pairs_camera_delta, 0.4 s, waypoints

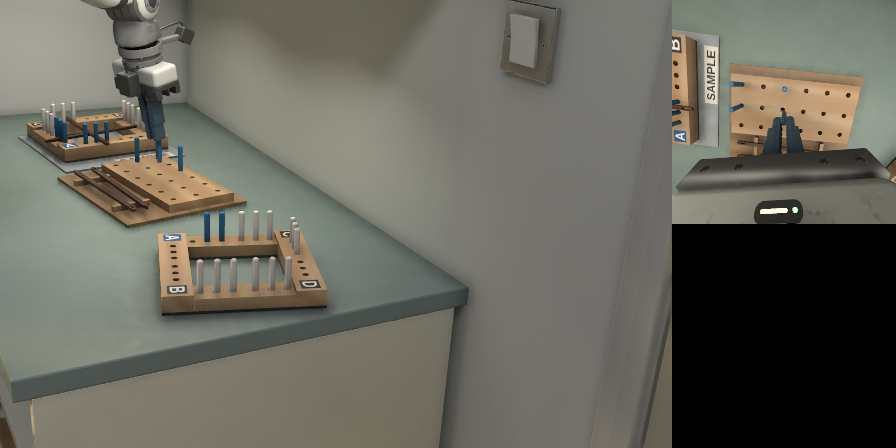R -302 -154 1478, 7 87 48, 76 27 -60, 6. Base. Camera 1303, 5 -93 -36

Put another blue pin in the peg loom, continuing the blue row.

position x=+24 y=-15 z=-76 rotation rx=+0.0 ry=+1.2 rz=+0.4 grip=-6 | base forward=+0 left=+0 turn_left=+0.0
